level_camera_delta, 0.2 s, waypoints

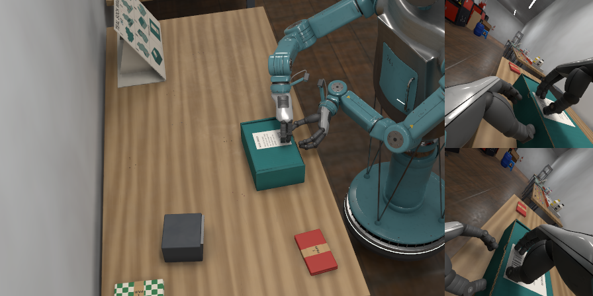R 119 1244 1297, -1 100 -2, -3 -2 -100, 39, tips 15 21 124, 21 76 126, 4 74 125. L 162 1281 1321, -92 25 -30, -33 -9 94, 58, tips 15 -10 123, 21 -83 126, 4 -83 125. Base. Camera 2119, -5 71 71, 100 7 0

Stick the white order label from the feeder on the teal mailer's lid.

R496509515502500499502t500499500i500500500m500501501 L520492494492500498515t504513499i500500500m500501500 B500500500
